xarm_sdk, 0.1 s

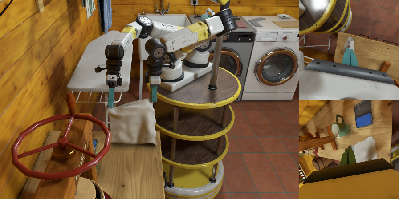R 58 607 260, -35 44 -83, 60 -57 -56, 2. L -97 464 304, 6 -6 -100, -71 70 -9, 2. Camera -846 1279 986, 59 -61 -53, -72 -70 1
right.set_servo_cartesian([57.7, 606.8, 260.0, -146.0, -4.1, 44.0])
right.set_gripper_position(17)
left.set_servo_cartesian([-96.8, 463.9, 303.8, -175.1, -0.1, -134.6])
left.set_gripper_position(13)

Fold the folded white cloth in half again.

right.set_servo_cartesian([43.1, 621.1, 240.7, -142.5, -4.7, 43.7])
right.set_gripper_position(23)
left.set_servo_cartesian([-112.7, 477.8, 286.1, -175.6, 0.2, -134.6])
left.set_gripper_position(22)
